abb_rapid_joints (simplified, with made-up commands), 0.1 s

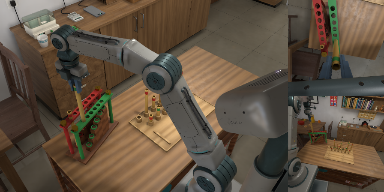R joints -3 31 15 63 -8 87 -88, 625 115 408, 0 0 -100, -97 -25 0, 16. Torso joints 596. Base. Camera -96 516 1119, 49 -53 -69, -74 -68 0
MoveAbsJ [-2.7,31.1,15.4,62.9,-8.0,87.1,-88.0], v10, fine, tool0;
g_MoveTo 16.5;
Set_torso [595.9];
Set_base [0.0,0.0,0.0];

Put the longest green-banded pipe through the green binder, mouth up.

MoveAbsJ [-3.9,30.9,12.7,67.7,-6.6,82.2,-88.6], v200, fine, tool0;
g_MoveTo 10.6;
